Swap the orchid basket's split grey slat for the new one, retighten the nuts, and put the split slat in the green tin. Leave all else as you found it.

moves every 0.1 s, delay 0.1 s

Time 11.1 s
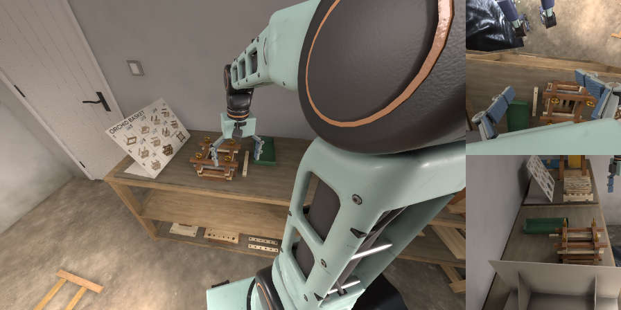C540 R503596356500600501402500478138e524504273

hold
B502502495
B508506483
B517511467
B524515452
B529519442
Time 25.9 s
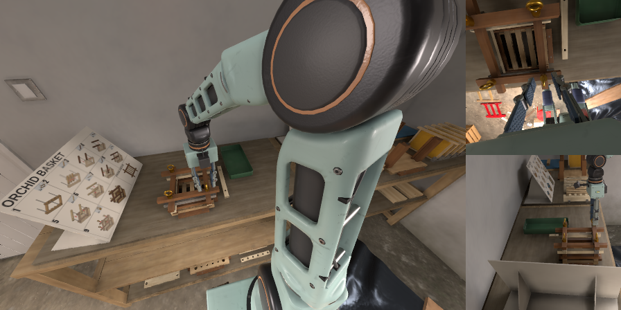C540 R474616346499600500593501538042e521506283

R500500500500546500500
R500499500500556500500
R500500500500558500500
R500500500500558500500
R500500500499558500500
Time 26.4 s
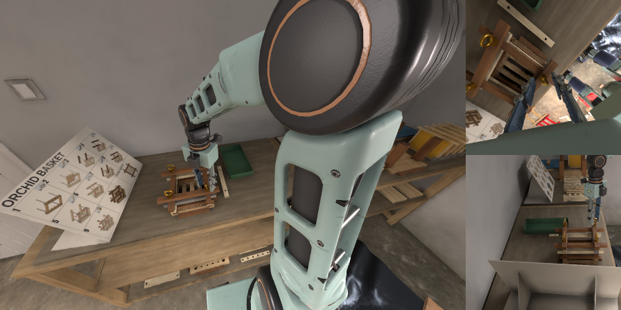C540 R474616345499600501587501450042e520506282

R500500500499558500500
R500500500500558500500
R500500500500558500500
R500500500500558500500
R500500500499558500500
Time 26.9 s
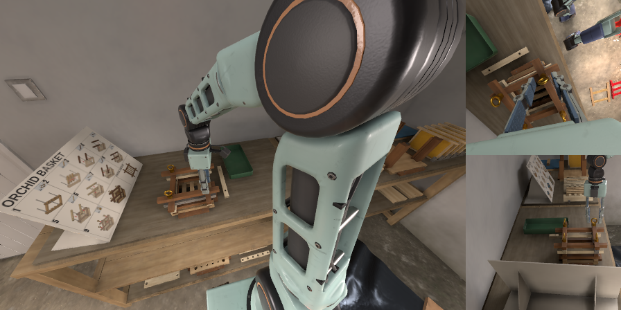C540 R474616345499600501494501400042e519506281

R500500500499557500500
R500500500500558500500
R500500500500557500500
R500500500500558500500
R500500500500559500500
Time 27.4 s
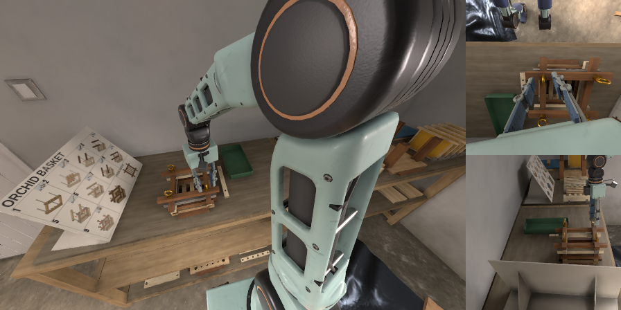C540 R474616345499600501408500461042e518506281

R500500500500558500500
R500500500500558500500
R500500500500558500500
R500500500500558500500
R500500500500557501500
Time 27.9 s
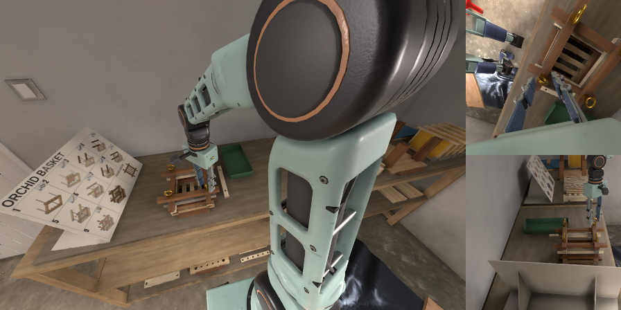C540 R474616345500600501424499565042e517506280

R500500500500558501500
R500500500500558500500
R500500500500558500500
R500500500500558500500
R500500500500554500460
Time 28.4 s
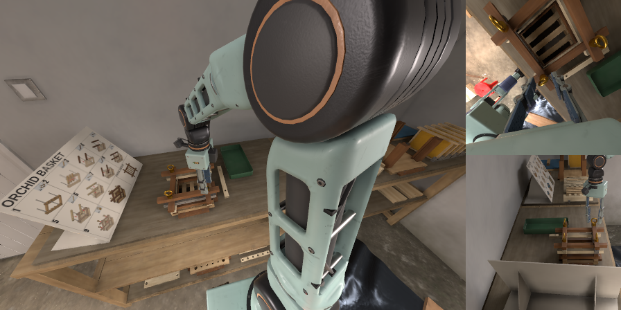C540 R474616345499600501524499597042e517506280

R500500500500533500460
R500500500500511500460
R500500500500501500465
hold
hold
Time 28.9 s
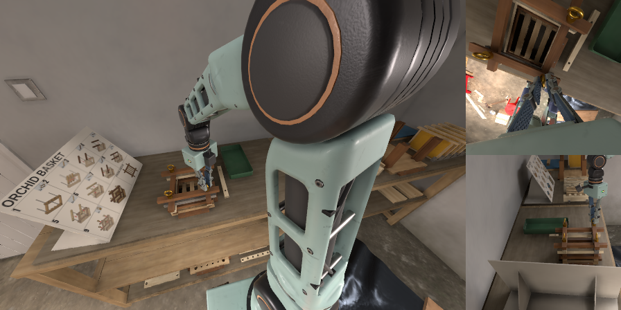C540 R474616345499600501561500580007e516506280

hold
hold
hold
hold
R500499500500476500500
R500499500500451500500
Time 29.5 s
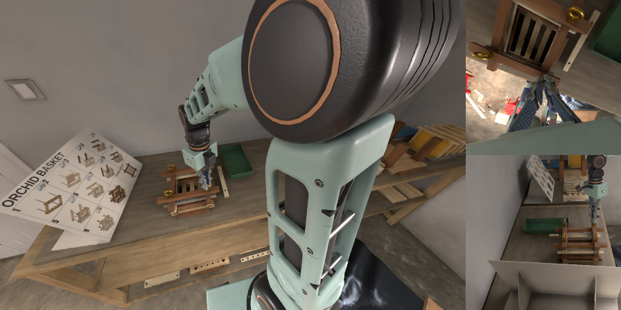C540 R474616345499600501556500583005e516506280

R500499500500443500500
R500499500500443500500
R500499500500443500500
R500499500500442500500
R500499500500442500500
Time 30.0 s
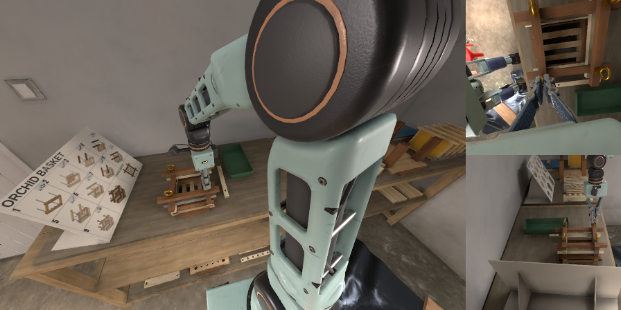C540 R474616345499600500453499588005e517506280

R500499500500442500500
R500499500500443500500
R500499500500442500500
R500499500500441500500
R499499500500442500500
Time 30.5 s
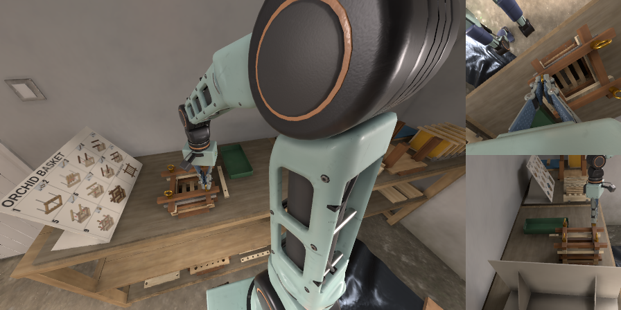C540 R474616345499600500400499497005e518506281

R499499500500443500500
R499499500500442500500
R500499500500442501500
R500499500500443501500
R500499500501442500500
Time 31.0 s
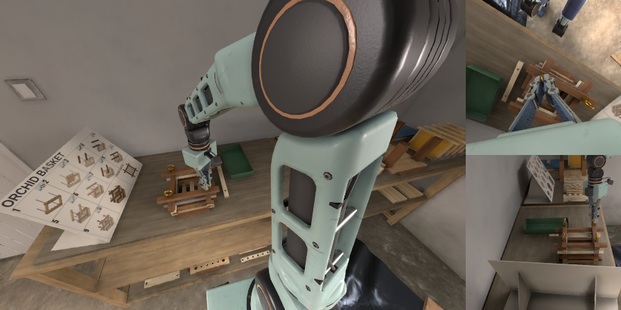C540 R474616345500600500458500409005e518506281

R500499500501442500500
R500499500500442501500
R500499500500442501500
R500499500500441501500
R499499500500442501500
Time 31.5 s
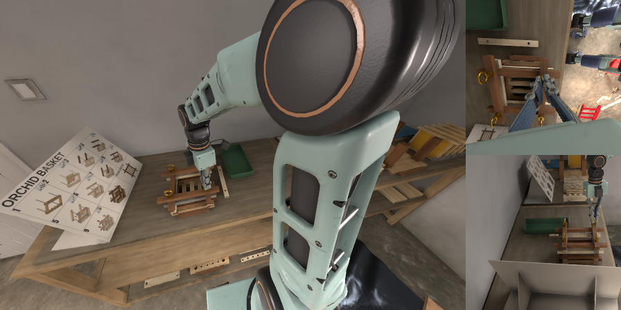C540 R474616345500600501563501422005e519506282

R499499500500443500500
R500499500500442500500
R500499500500442501500
R500499500500447501536
R500499500500467500500
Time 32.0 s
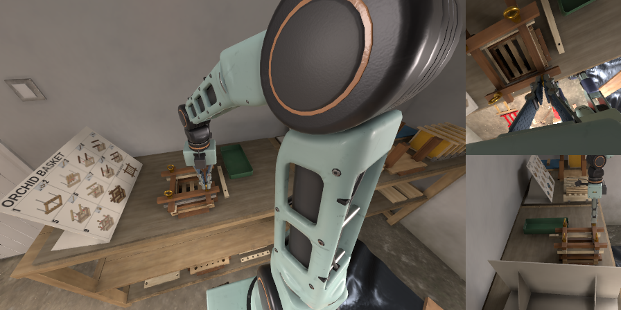C540 R474616345499600501598500520005e520506282

R500499500500488500500
hold
hold
hold
R500500500500505500500
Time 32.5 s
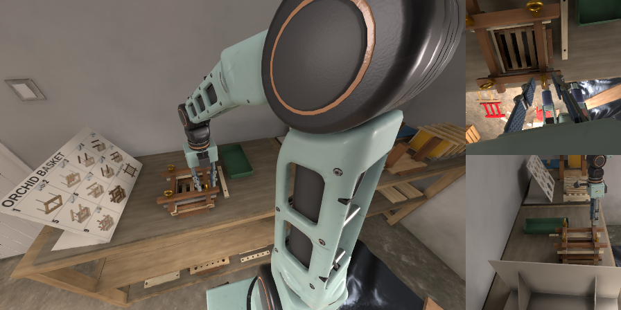C540 R474615346499600501592500539042e520506282

R500500500500525500500
R500500500500546500500
R500500499500555500500
R500500499500558500500
R500500500500558500500
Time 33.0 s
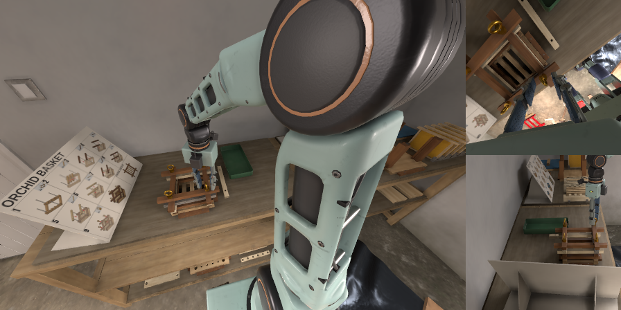C540 R474615345499600501596501471042e520506282

R500500501500559500500
R500500500500558500500
R500500500499557500500
R500500500499558500500
R500500500500557500500
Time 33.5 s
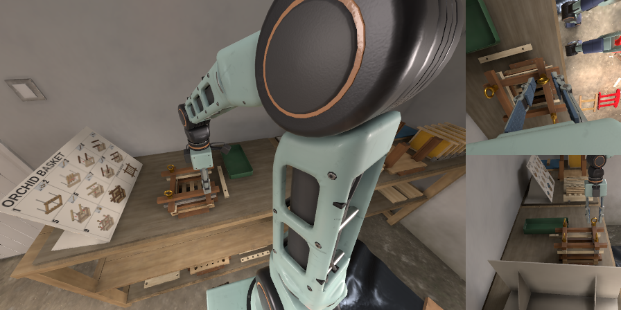C540 R474615345499600500516500401042e519506281

R500500500500558500500
R500500500500558500500
R500500500500558500500
R500500500500557500500
R500500500500558500500
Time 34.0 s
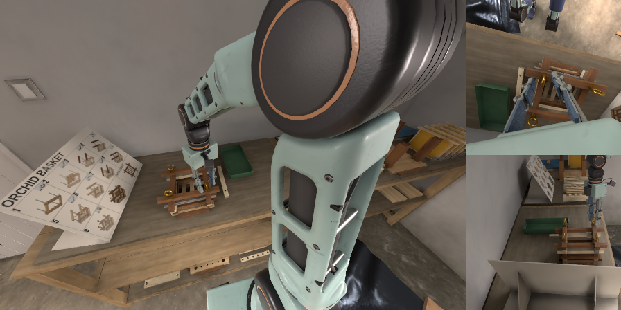C540 R474615345500600501419500442042e518506281

R500500500500558500500
R499500500500558500500
R500500500500557501500
R500500500500558501500
R501500500500558500500
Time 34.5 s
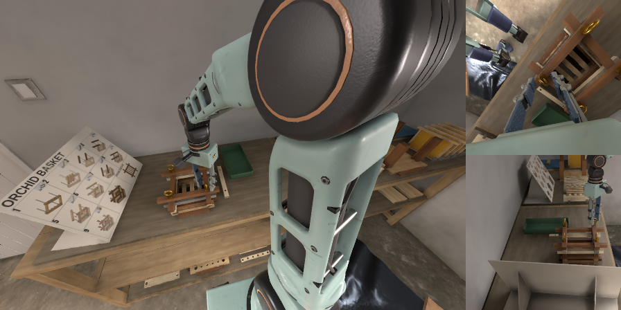C540 R474615345499600501411499546042e518506280

R500500500500558500500
R500500500500558500500
R500500500500557500500
R500500500500558500500
R500500500500558500500
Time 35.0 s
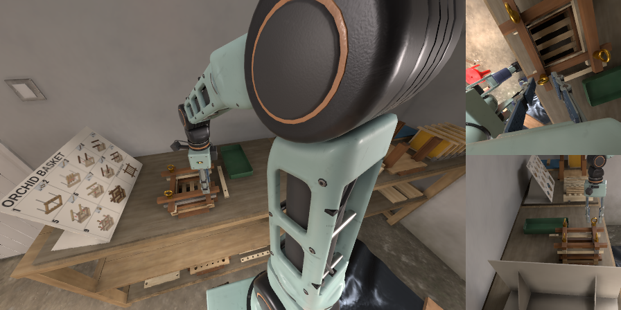C540 R474615345499600501501499600042e517506280

R500500500500554500460
R500500500500534500460
R500500500500511500460
hold
hold
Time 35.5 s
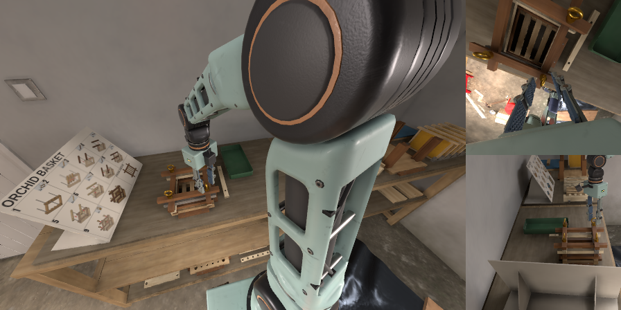C540 R474615345500600501560500580040e516506280

R500500500500500500465
hold
hold
hold
hold
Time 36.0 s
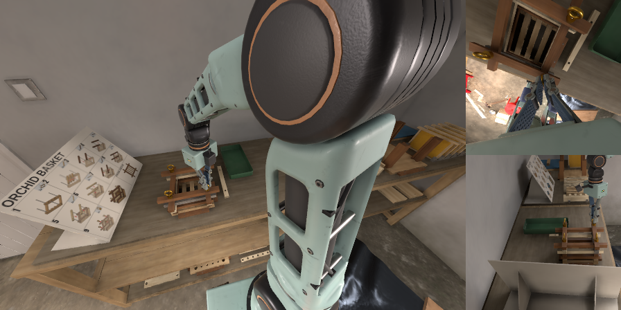C540 R474615345500600501560500580005e516506280

hold
hold
R499500500500476500500
R499499500500451500500
R499499500500443501500
R500499500500443501500
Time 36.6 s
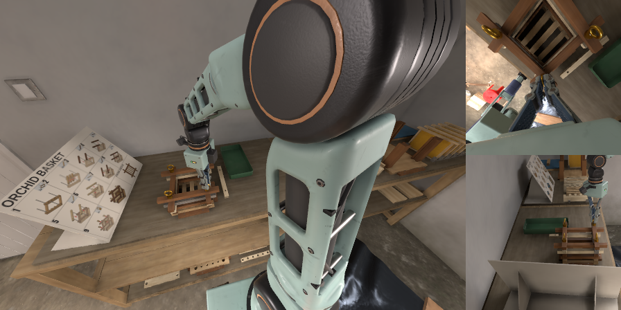C540 R474615345500600501517500598005e516506280

R499499500500441500500
R499499500500442500500
R500499500500442501500
R500500500500442501500
R499499500500442500500
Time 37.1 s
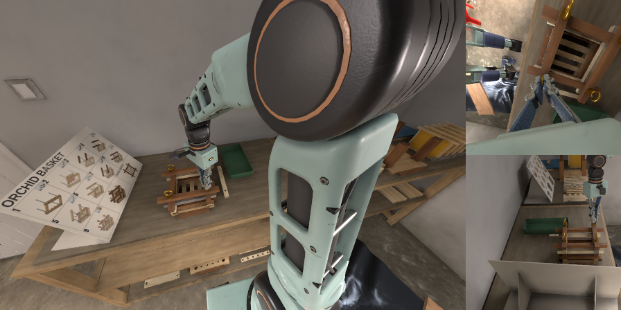C540 R474615345499600501419499559005e517506280

R500499500500443500500
R500499500500442500500
R500499500500441500500
R500499500500442500500
R500499500500443500500
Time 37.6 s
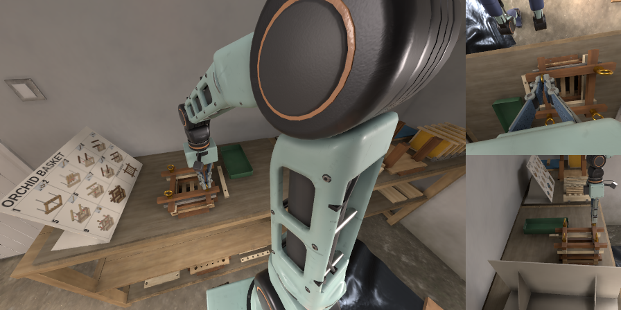C540 R474615345499600500411500454005e518506281

R500499500500443500500
R500499500500442500500
R500499500500442500500
R500499499500441500500
R500499500500442501500
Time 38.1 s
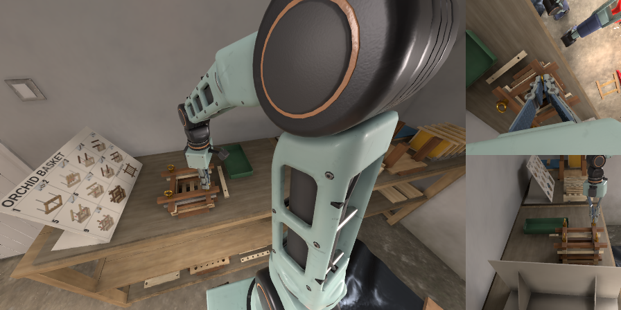C540 R474615345500600500501500400005e519506281

R500499500500443501500
R500499500500442501500
R500499500500441501500
R500499500500442501500
R500499500500442501500
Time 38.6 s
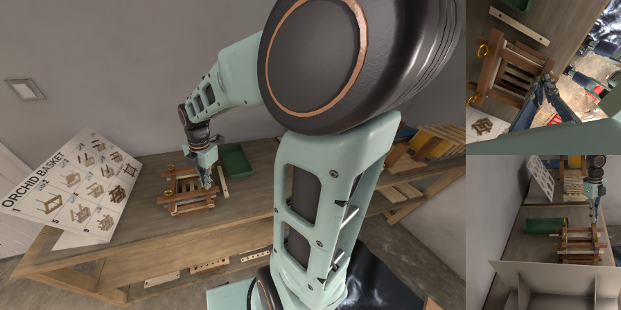C540 R474615345500600500590500456005e520506282

R500499500500443500500
R499499500501446500536
R499499500500466501500
R499499500500489501500
R501500500500498500500
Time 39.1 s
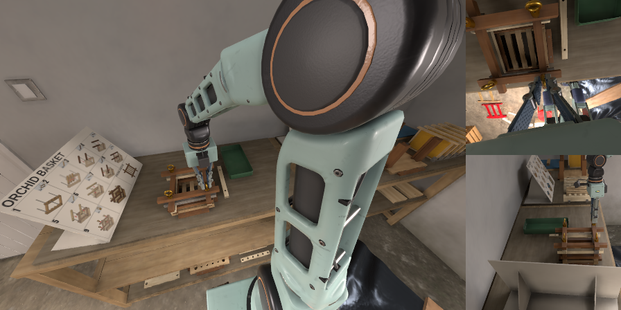C540 R474615346499600501592501538019e520506282

hold
hold
R500501500500505500500
R500501500500525500500
R500500500500546500500
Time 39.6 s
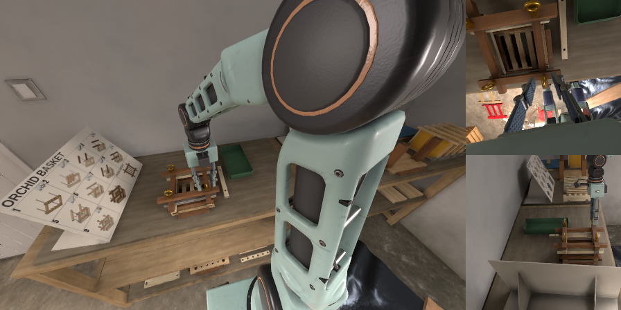C540 R474615346499600501595501531042e520506282

R500500500499555500500
R500500499499556500500
R500500500500557500500
R500500500500557500500
R500500500500557500500
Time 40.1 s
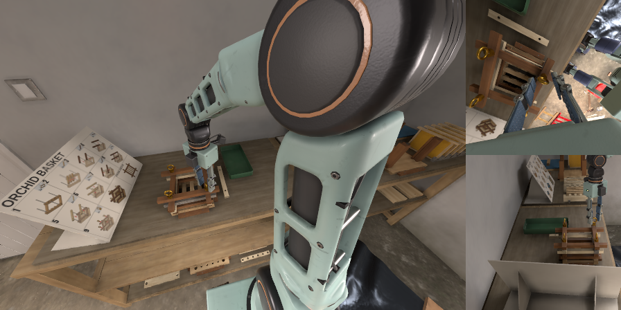C540 R474615345499600501575501434042e520506282

R500500500499557500500
R500500500499557500500
R500500500500557500500
R500500500500557500500
R500500500500553500460
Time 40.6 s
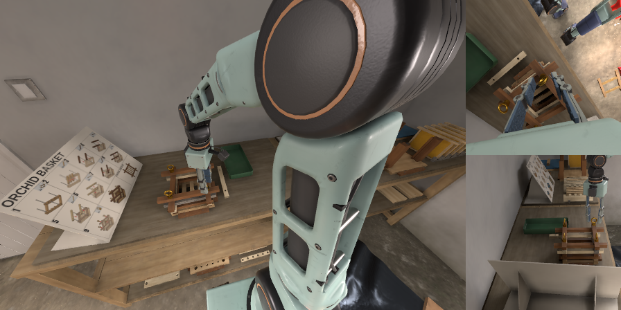C540 R474615345499600501475501403042e519506281

R500500500499533500460
R500500500499511500460
R500500500500501500465
hold
hold
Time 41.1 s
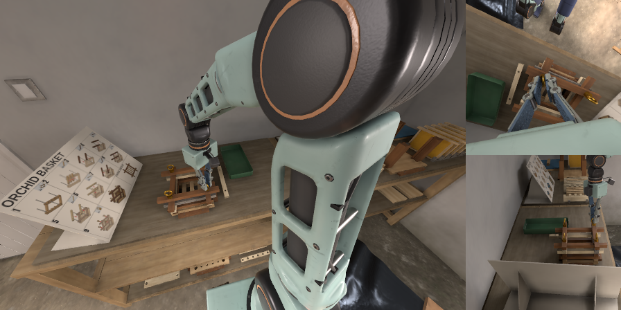C540 R474615345499600500439500421006e518506281

hold
hold
hold
hold
R499499500500479500500
R499499500500457500500
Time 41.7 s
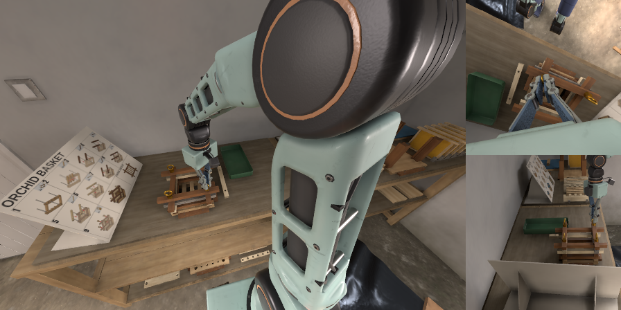C540 R474615345499600500443500418005e518506281

R499499500500450500500
R499499500500450500500
R499499500500449500500
R499499500500448500500
R500499500500448501500
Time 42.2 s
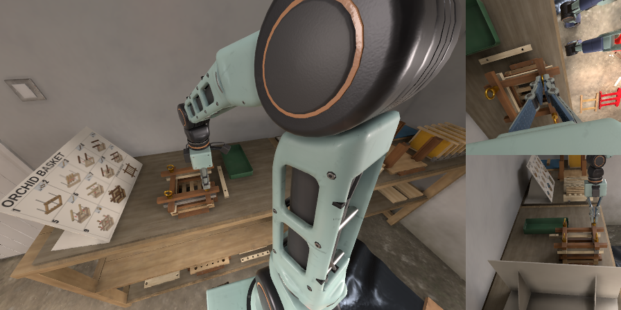C540 R474615345500600500535500406005e519506281

R500499500500450501500
R500500500500449500500
R499500500500453500500
R500497500500471500500
R500495499500490500500
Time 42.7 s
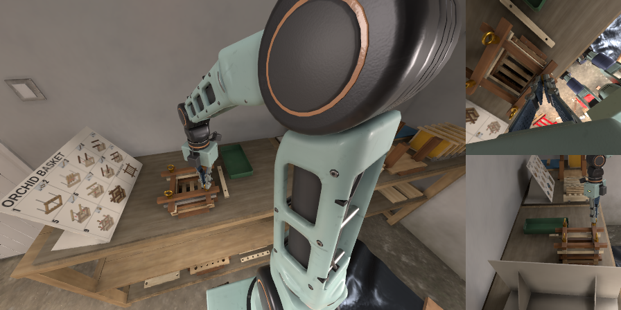C540 R474615345500600500595500469005e520506282

R500496499
hold
hold
hold
R504494503500506500500
R510489506500514500500
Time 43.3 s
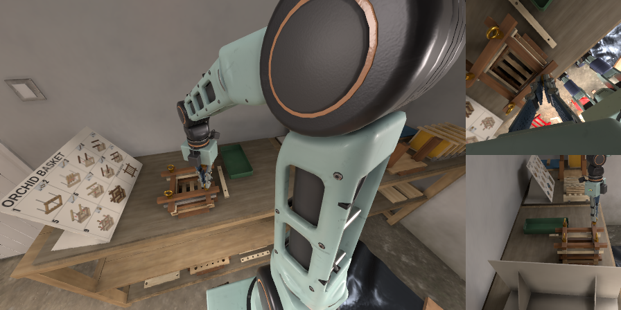C540 R474613345500600500596500472005e520506281

R523493512500523500500
R536503519500532500500
R545515524500536500500
R547525525500537500500
R542535522500534500500
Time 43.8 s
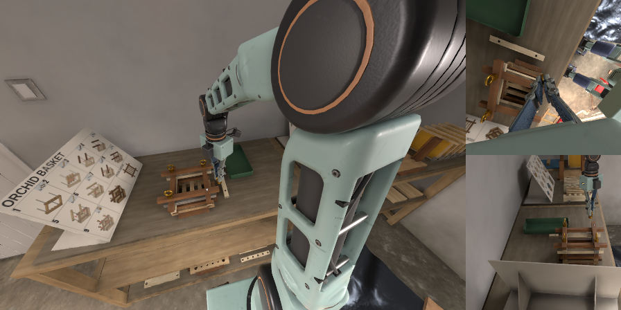C540 R489613354499600500572501431005e522506282

R536543518500530499500
R526547513501524499500
R515545508501517499500
R507535503501510499500
R502525501501505500500
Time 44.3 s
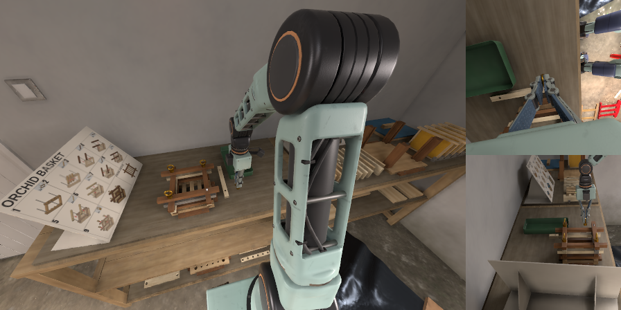C540 R506636363499600500528500404005e523511298

R500515500
R500510499
R500505500
R500502500
hold
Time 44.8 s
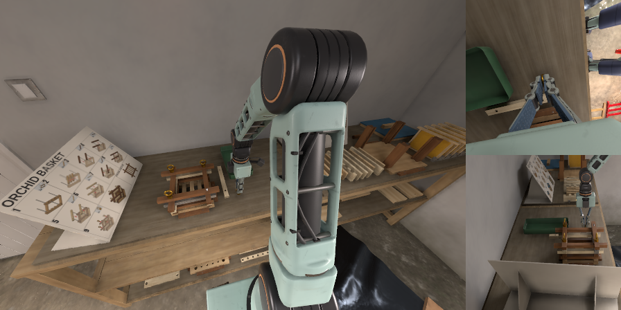C540 R506645363499600500524501403005e523513303

hold
R500501500500500500522
hold
hold
hold
hold
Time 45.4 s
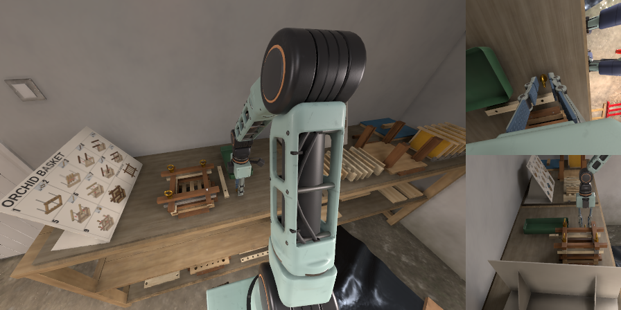C540 R506645363499600500524501403028e523513303

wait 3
R500491500
R499481500500501500503
R499475500500504500500
R498472500500509500500
R491466497499521500500
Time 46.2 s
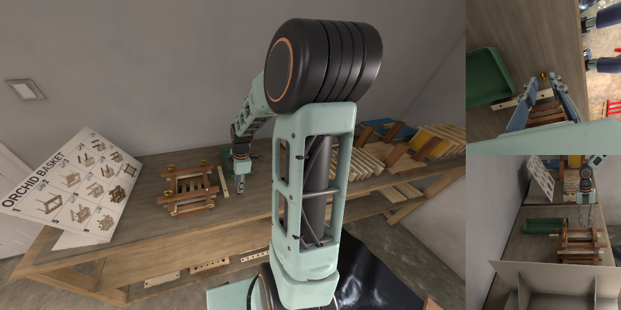C540 R506638363499600501521501402031e523511298

R482460493499533500500
R473460490500543499500
R465464487499549499500
R460471485499551500500
R457477485499551501500
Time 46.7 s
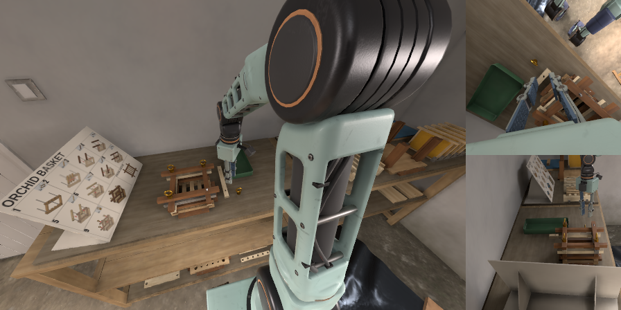C540 R495617359500600501457501410031e521507286

R456482484500550501500
R454484483500552500500
R456488483499551500500
R455490484499552501500
R456493484500551501500
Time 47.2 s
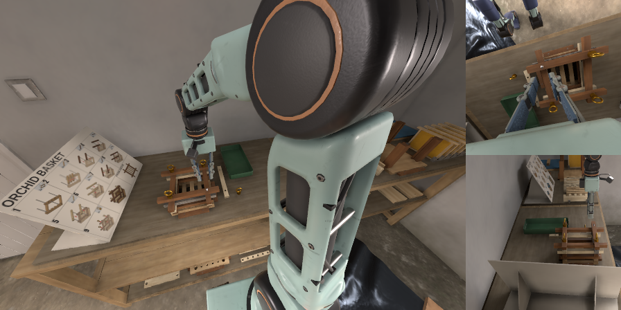C540 R470607349500600501401500485031e517506281

R457495484500551501500
R459498484500551501500
R461501485500552501500
R466505488500550501500
R473510491500546501500
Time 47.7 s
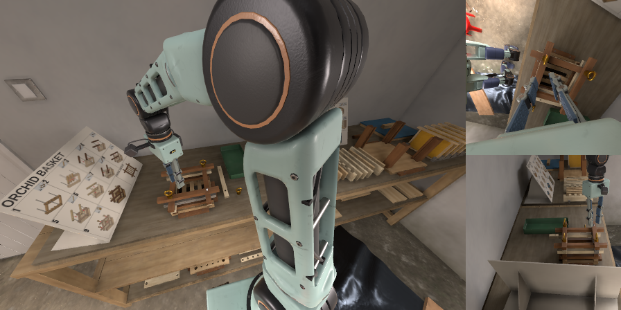C540 R447605340500600501433499574031e508508283

R485517494500531501500
R495522497500515501500
R501520500500505501500
R501515500500501500469
R500507500500500500500
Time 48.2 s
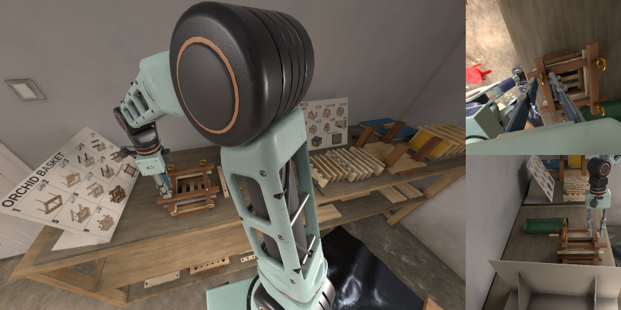C540 R440614337499600501476499597031e502510286

hold
hold
hold
hold
hold
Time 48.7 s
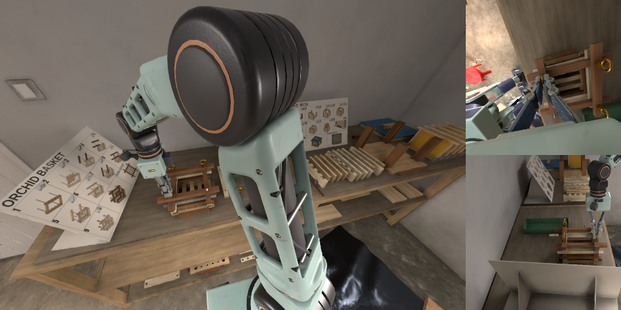C540 R440616337500600500476500597005e502510286

hold
R500500502500476500500
R500500502500452500500
R500500502500444500500
R500500502500443500500
